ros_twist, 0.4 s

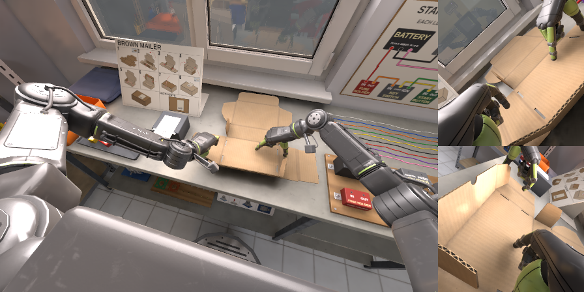R 525 -78 13, -1 1 -100, 0 100 1, 72, tips 15 -13 122, 15 104 124, 6 44 75, -10 40 67, -22 39 60. L 436 153 39, 22 -5 -97, -95 22 -23, 42, tips 15 -7 118, 15 -85 118, 6 -44 75, -10 -40 66, -21 -39 60. Base. Head 16 54. Camera 89 21 595, 56 16 -81, 28 -96 0

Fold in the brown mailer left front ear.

right_twist: {linear: {x: 0.000, y: 0.000, z: 0.000}, angular: {x: 0.00, y: 0.00, z: 0.00}}
right_gripper: {position: 0.057}
right_thumb: {thumb_x: 0.000, thumb_y: 0.000, thumb_z: 0.000}
right_index: {index_x: 0.000, index_y: 0.000, index_z: 0.000}
right_middle: {middle_x: 0.000, middle_y: 0.000, middle_z: 0.000}
right_ring: {ring_x: 0.000, ring_y: 0.000, ring_z: 0.000}
right_little: {little_x: 0.000, little_y: 0.000, little_z: 0.000}
left_twist: {linear: {x: 0.073, y: -0.071, z: 0.034}, angular: {x: 0.01, y: 0.08, z: -0.18}}
left_gripper: {position: 0.042}
left_thumb: {thumb_x: 0.000, thumb_y: -0.001, thumb_z: -0.002}
left_index: {index_x: 0.000, index_y: 0.000, index_z: 0.000}
left_middle: {middle_x: 0.000, middle_y: 0.000, middle_z: 0.000}
left_ring: {ring_x: 0.000, ring_y: 0.000, ring_z: 0.000}
left_little: {little_x: 0.000, little_y: 0.000, little_z: 0.000}
cmd_vel: {linear: {x: 0.000, y: 0.000}, angular: {z: 0.000}}
head: {pan: 0.00, tilt: 0.00}
